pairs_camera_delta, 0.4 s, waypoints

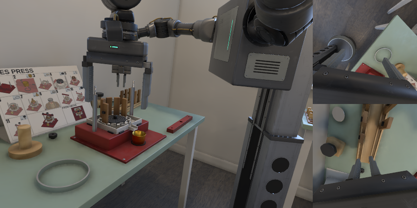R -216 -116 1290, -9 96 27, 99 7 7, 25. L -84 -10 443, -9 96 27, -98 -13 12, 110. Base. Camera 1174, 9 -96 -27

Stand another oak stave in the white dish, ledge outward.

R: position x=+2 y=-9 z=+54 rotation rx=-2.0 ry=+22.2 rz=+6.1 | L: position x=+0 y=+0 z=+0 | base forward=+0 left=+0 turn_left=+0.0
